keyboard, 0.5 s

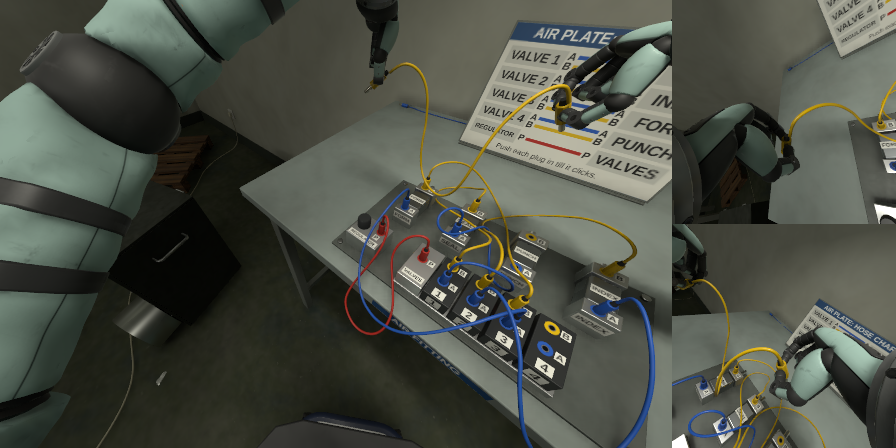R 255 128 270, -34 91 24, 32 -13 94, 3, tips 13 28 90, 17 48 92, 5 38 52. L 61 127 402, -4 100 -4, -14 -5 -99, 3, tips 15 -27 90, 16 -48 92, 5 -37 53. Base. Head 9 33. Camera 379, -3 76 65, 100 4 0

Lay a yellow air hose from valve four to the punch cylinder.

R> s1 x3 thumb 2 1 0 L> r1 s1 x3 B -136 2 -14.6
